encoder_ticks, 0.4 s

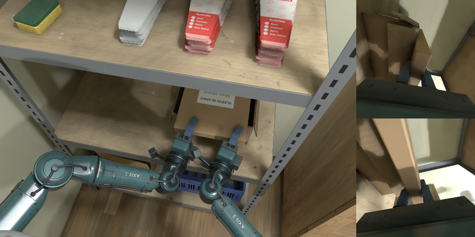R joints 47 46 -63 102 -29 -63 0, 636 -275 133, 97 -25 0, 0 0 100, 26. L joints 88 -10 -120 68 -2 -69 31, 636 -136 133, 98 -18 0, 0 0 100, 26. Torso joints 82. Camera 162 -209 922, 52 14 -84, 22 -97 -2
2585,2569,1332,3206,1718,1329,2047,26,3049,1930,682,2825,2026,1260,2396,26,82

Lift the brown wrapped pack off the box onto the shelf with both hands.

2591,2572,1335,3214,1731,1325,2035,1,3061,1934,691,2834,2033,1259,2386,0,81
